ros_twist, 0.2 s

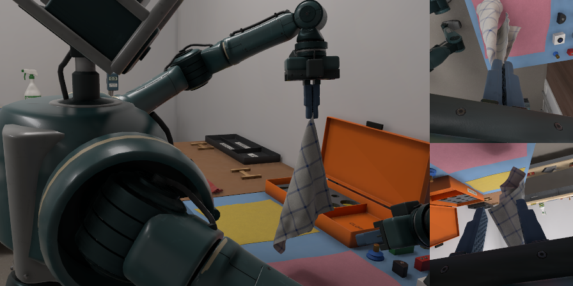R 518 -77 190, -1 85 -52, -100 -1 0, 39. L 517 144 385, 0 -16 -99, 92 -38 6, 2. Base. Camera -29 -638 526, 37 90 -23, 93 -37 3

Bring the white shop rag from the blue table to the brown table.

right_twist: {linear: {x: 0.004, y: 0.037, z: 0.006}, angular: {x: 0.17, y: 0.02, z: 0.00}}
right_gripper: {position: 0.039}
left_twist: {linear: {x: 0.000, y: -0.002, z: -0.001}, angular: {x: 0.02, y: -0.10, z: -0.42}}
left_gripper: {position: 0.000}
cmd_vel: {linear: {x: 0.000, y: 0.000}, angular: {z: 0.00}}
